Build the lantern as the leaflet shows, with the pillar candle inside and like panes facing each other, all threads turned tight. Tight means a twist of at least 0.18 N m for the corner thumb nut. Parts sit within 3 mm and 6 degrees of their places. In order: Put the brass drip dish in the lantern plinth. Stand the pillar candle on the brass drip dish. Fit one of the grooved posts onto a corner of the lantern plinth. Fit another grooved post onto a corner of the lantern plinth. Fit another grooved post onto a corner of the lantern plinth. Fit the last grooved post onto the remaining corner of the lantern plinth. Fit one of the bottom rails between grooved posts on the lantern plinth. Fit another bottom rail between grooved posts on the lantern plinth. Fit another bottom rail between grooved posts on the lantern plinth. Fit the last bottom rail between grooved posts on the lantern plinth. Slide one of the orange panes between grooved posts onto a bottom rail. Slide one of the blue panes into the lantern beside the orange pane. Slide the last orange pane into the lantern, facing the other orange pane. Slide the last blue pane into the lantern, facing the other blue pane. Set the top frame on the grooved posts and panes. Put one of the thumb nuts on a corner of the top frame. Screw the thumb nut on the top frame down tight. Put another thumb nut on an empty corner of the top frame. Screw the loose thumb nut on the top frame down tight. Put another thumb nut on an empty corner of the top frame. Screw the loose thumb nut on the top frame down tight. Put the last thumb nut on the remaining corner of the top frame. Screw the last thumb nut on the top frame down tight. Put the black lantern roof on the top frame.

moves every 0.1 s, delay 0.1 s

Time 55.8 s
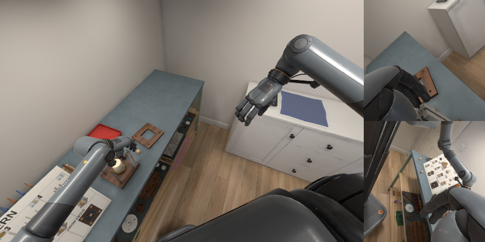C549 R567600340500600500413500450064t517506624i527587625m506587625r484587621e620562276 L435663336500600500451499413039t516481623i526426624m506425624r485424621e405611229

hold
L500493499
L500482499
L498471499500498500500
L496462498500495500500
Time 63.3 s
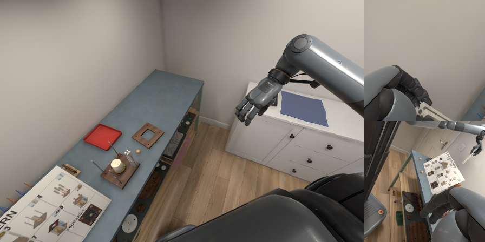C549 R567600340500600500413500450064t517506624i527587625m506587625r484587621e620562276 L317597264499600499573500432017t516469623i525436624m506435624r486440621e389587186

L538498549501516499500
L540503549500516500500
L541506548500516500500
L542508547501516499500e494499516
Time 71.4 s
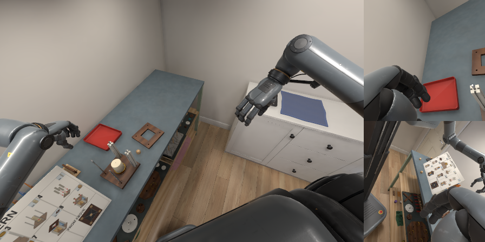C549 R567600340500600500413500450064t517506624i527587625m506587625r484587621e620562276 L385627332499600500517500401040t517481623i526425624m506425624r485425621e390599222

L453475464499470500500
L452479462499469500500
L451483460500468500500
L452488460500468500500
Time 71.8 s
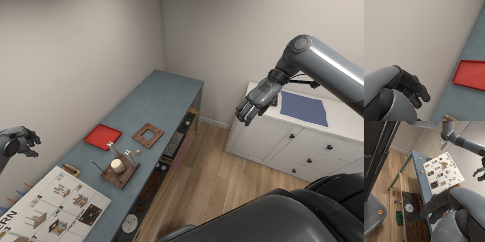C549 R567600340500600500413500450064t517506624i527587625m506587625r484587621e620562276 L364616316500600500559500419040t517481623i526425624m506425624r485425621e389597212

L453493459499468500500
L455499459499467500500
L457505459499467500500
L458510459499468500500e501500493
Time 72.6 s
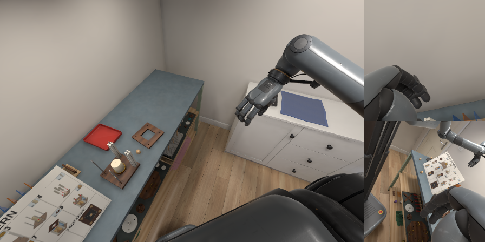C549 R567600340500600500413500450064t517506624i527587625m506587625r484587621e620562276 L326619281501600501600499505040t517481623i526425624m506425624r485425621e391598204

L468532461498468500500
L470536462499468501500e501503510
L472539463499468501500e500502513
L475540466499468500500e499502520
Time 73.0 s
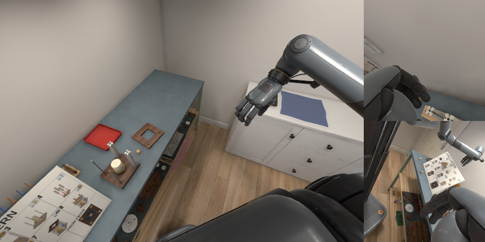C549 R567600340500600500413500450064t517506624i527587625m506587625r484587621e620562276 L312633263500600500586500551040t517481623i526425624m506425624r485425621e392601207

L479539470499468500500e497500525
L485533477499471500500
L491525484499476500500
L496516491499483500500
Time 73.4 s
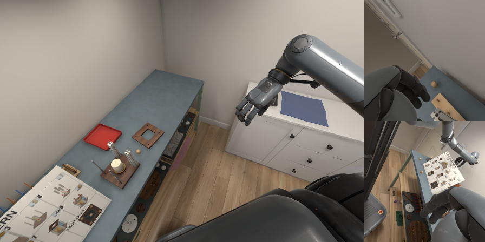C549 R567600340500600500413500450064t517506624i527587625m506587625r484587621e620562276 L303649251500600501551499586040t517481623i526425624m506425624r485425621e391599220

L498508495499489501500
L500503498499494501500
hold
hold
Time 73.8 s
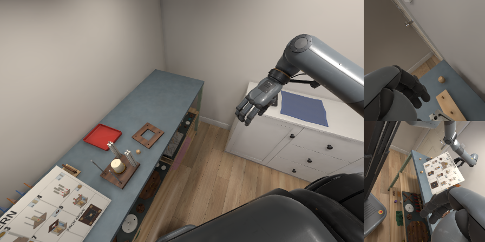C549 R567600340500600500413500450064t517506624i527587625m506587625r484587621e620562276 L302651249499600500541500591040t517481623i526425624m506425624r485425621e390598224

hold
Le497496496
L499500500e492490489
L499499500e489487486
Le489485485
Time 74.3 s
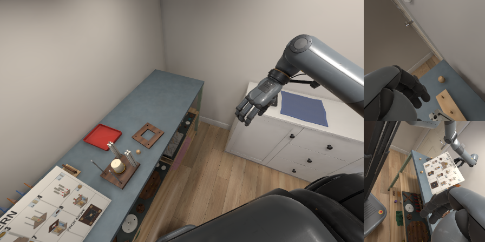C549 R567600340500600500413500450064t517506624i527587625m506587625r484587621e620562276 L302651249499600499541501591040t517481623i526425624m506425624r485425621e387595220

Le488482486
Le488480488
L500499501e490479490
L500499501501501500500e489479492
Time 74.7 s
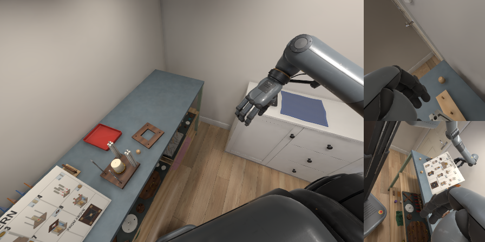C549 R567600340500600500413500450064t517506624i527587625m506587625r484587621e620562276 L302651250499600499541501591040t517481623i526425624m506425624r485425621e383589216

Le489477494
Le490478497
hold
hold
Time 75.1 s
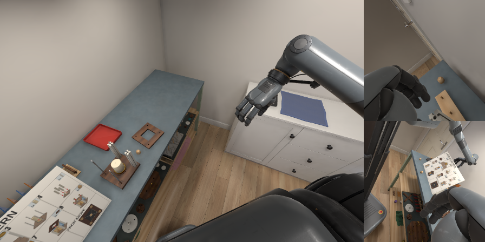C549 R567600340500600500413500450064t517506624i527587625m506587625r484587621e620562276 L302651249499600500541500591040t517481623i526425624m506425624r485425621e378579214

hold
L498508498500499499500
L497516496
L498519498
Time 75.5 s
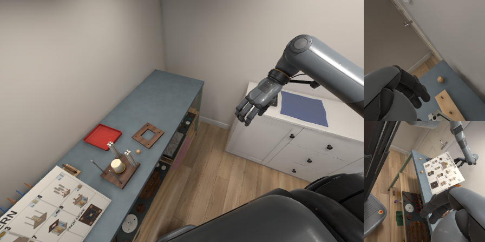C549 R567600340500600500413500450064t517506624i527587625m506587625r484587621e620562276 L302653249500600500540500591040t517481623i526425624m506425624r485425621e379581216

L499520499
L500518500
L501514500
L501507499
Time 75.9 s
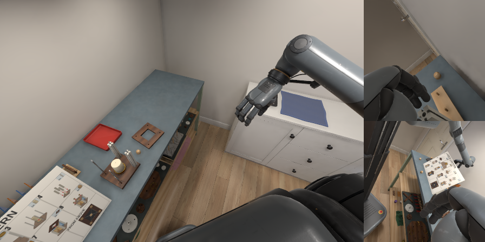C549 R567600340500600500413500450064t517506624i527587625m506587625r484587621e620562276 L301661248500600500540500592040t517481623i526425624m506425624r485425621e380584219

hold
hold
hold
Lt500495500i500505500m500505500r501506500
Lt500489500i499511500m500511500r501512500
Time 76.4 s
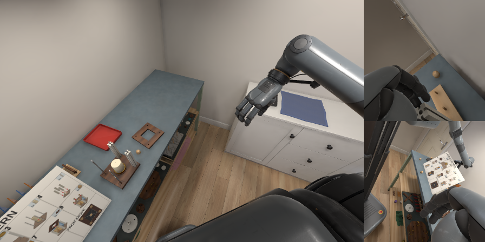C549 R567600340500600500413500450064t517506624i527587625m506587625r484587621e620562276 L301663248500600500540500591040t517481623i526425624m506425624r485425621e381585220

Lt500489500i499511500m500512500r501513500
Lt500490500i499510500m500511500r501506499
L500500500t500498500i500505500m500505500r500505499
Li500501499m500500499r500504500
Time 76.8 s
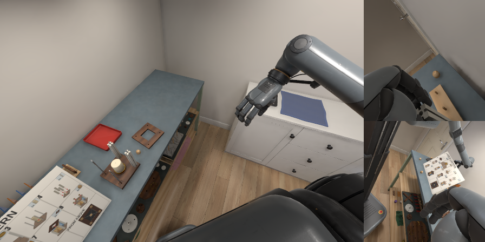C549 R567600340500600500413500450064t517506624i527587625m506587625r484587621e620562276 L301662248500600500540500591019t517472624i525436625m506437625r486437621e381585220

Lt501492497i500504498m500501498
Lt502484495i499507497m500503498
Lt502484495i499508498
Lt502484495i499510497m500506498r500501500
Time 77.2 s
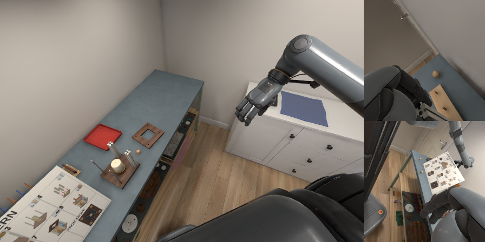C549 R567600340500600500413500450064t517506624i527587625m506587625r484587621e620562276 L301663248500600500540500591018t517470623i525437624m506436624r486441621e381585220

hold
Lr500501500
hold
L500493500
L500482500
L499467500e492482484
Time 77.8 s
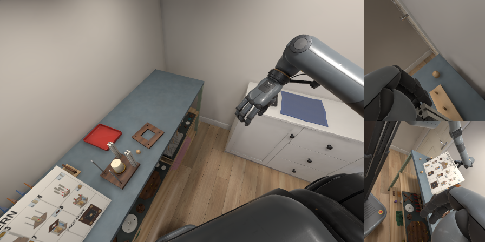C549 R567600340500600500413500450064t517506624i527587625m506587625r484587621e620562276 L301662248500600500540500591017t517470623i525437624m506436624r486442621e381584219

L501453501500501500500e490474479
L503443503500503500500e491469477
L506438506500507500500
L509438511500511499500
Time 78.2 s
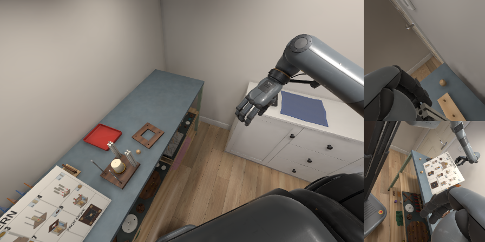C549 R567600340500600500413500450064t517506624i527587625m506587625r484587621e620562276 L302643249499600500542500591017t517470623i525437624m506436624r486442621e377574210

L513440516500514499500
L518443521500517499500
L523446526500519499500
L527451532500521499500e501467492
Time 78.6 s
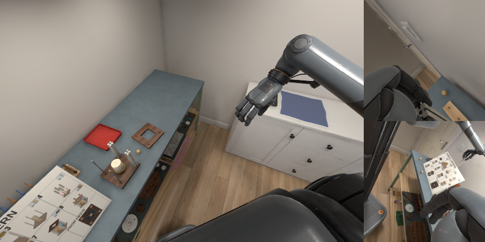C549 R567600340500600500413500450064t517506624i527587625m506587625r484587621e620562276 L308617256499600500560500580017t517470623i525437624m506436624r486442621e375559202

L530457536500523500500
L534463539500525500500
L537469542500527499500
L539474544501528499500
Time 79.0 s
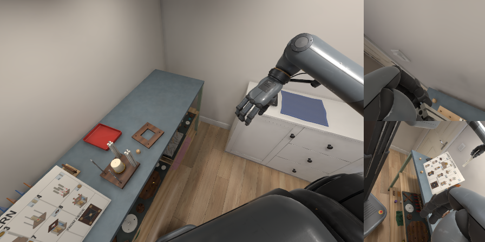C549 R567599340500600500413500450064t517506624i527587625m506587625r484587621e620562276 L323595274499600499587501550017t517470623i525437624m506436624r486442621e376546200

L540479544501529499500
L542485544500530499500
L543489543500531499500
L544491541501532500500
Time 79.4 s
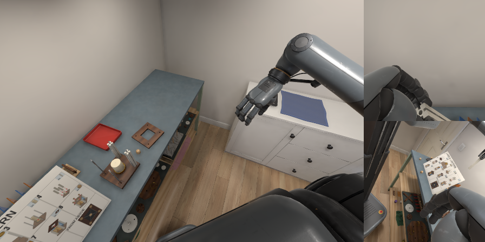C549 R567599340500600500413500450064t517506624i527587625m506587625r484587621e620562276 L342587293500600499600500507017t517470623i525437624m506436624r486442621e375548204

L544494539501532500500
L543496535500532499500
L543498532500532499500e498507512
L542500528501532499500
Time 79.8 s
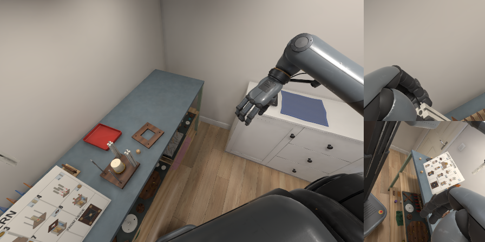C549 R567599340500600500413500450064t517506624i527587625m506587625r484587621e620561276 L361585309500600499591500460017t517470623i525437624m506436624r486442621e373553210

L542501524501532500500
L542502520501531500500t501486496
L541502517500531499500
L541504512500532499500
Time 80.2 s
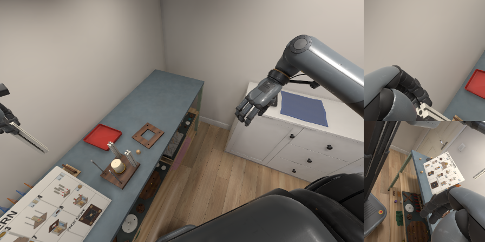C549 R567600340500600500413500450064t517506624i527587625m506587625r484587621e620562276 L377586318499600499567500426017t517470623i525437624m506436624r486442621e373556212

L541504508501532499500
L541506503500532499500
L541508498500532500500
L540511494500532500500
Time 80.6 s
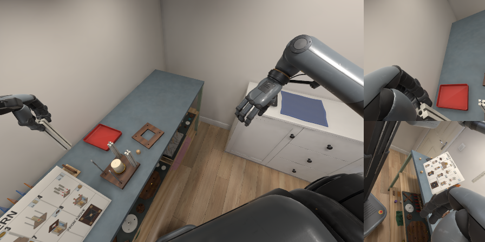C549 R567600340500600500413500450064t517506624i527587625m506587625r484587621e620562276 L398589321499600499518499402017t516470623i525437624m506436624r486442621e374559213

L539514489500532499500
L538522485500531499500
L536533482500529499500
L529540483500522499500
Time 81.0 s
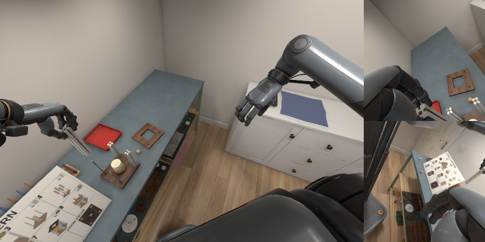C549 R567600340500600500413500450064t517506624i527587625m506587625r484587621e620562276 L413595317498600500476499403017t516470623i525437624m506436624r486442621e374561211

L519543488500511499500
L510538493
L504528497t503485496
L501516499500500500500
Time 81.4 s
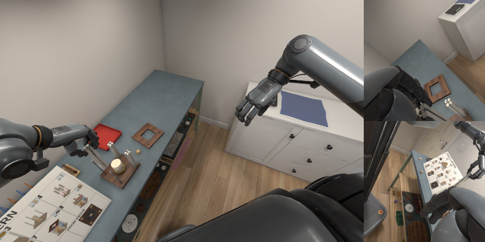C549 R567600340500600500413500450064t517506624i527587625m506587625r484587621e620562276 L423614311499600500456500410017t516470623i525437624m506436624r486442621e376569208

L500506499
L500501499
hold
L500500500
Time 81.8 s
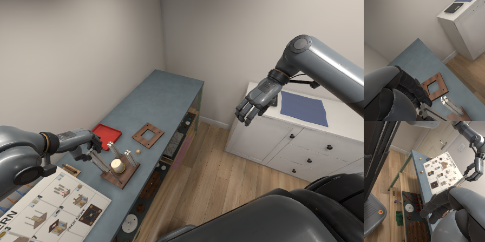C549 R567600340500600500413500450064t517506624i527587625m506587625r484587621e620562276 L423616311499600500456500410017t517470623i525437624m506436624r486442621e376570208

L500501500
L500503500
L500505500
L501506500
L501505500
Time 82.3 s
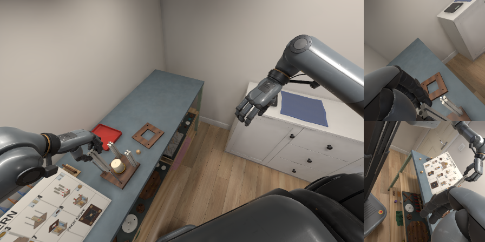C549 R567600340500600500413500450064t517506624i527587625m506587625r484587621e620562276 L423618311499600500456500410017t517470623i525437624m506436624r486442621e376571208

L501505499
L500506499
L500506500
L500505500
